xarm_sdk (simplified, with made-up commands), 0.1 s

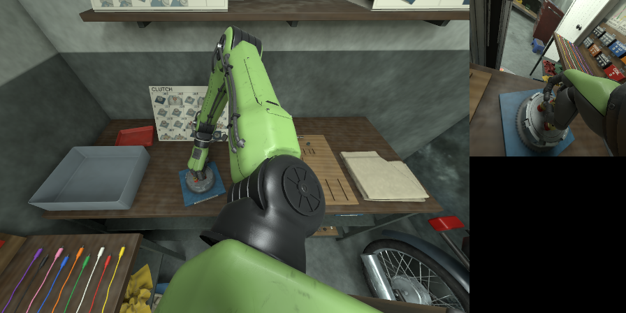R 355 -342 97, -1 2 -100, -1 100 2, 0, tips 13 37 107, 25 54 108, 7 45 70, -10 43 61. Base. Head -66 52. Camera 80 -69 690, 25 -56 -79, -91 -41 0
arm.set_servo_cartesian([354.6, -342.3, 97.0, 178.9, -0.5, -179.2])
arm.set_gripper_position(0)
arm.move_thumb(12.7, 36.9, 107.0)
arm.move_index(25.2, 53.7, 108.4)
arm.move_middle(6.7, 44.7, 69.8)
arm.move_ring(-9.9, 42.6, 60.8)
base.move(0.0, 0.0, 0.0)
head.move(-66.0, 52.1)

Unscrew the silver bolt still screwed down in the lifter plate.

arm.set_servo_cartesian([353.9, -342.7, 96.5, 179.0, -0.4, -179.2])
arm.move_thumb(8.0, 35.8, 106.0)
arm.move_index(27.7, 56.1, 108.4)
arm.move_middle(6.6, 44.8, 69.1)
arm.move_ring(-9.9, 42.6, 60.9)
